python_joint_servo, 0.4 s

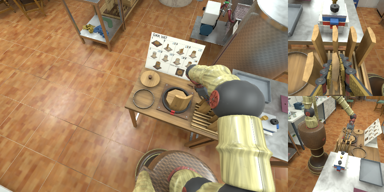R joints -24 5 70 63 134 -67 129, 556 34 976, 7 -70 -71, -97 -20 11, 14. Torso joints 289. Base. Camera 30 227 1759, 37 23 -90, 53 -85 0
arm.servo_j([-0.421, 0.092, 1.224, 1.105, 2.336, -1.171, 2.245])
arm.gripper.move(0.014)
torso.move(0.289)
base.move(0.000, 0.000, 0.000)

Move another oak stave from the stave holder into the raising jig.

arm.servo_j([-0.431, 0.002, 1.214, 1.151, 2.335, -1.193, 2.198])
arm.gripper.move(0.000)
torso.move(0.287)
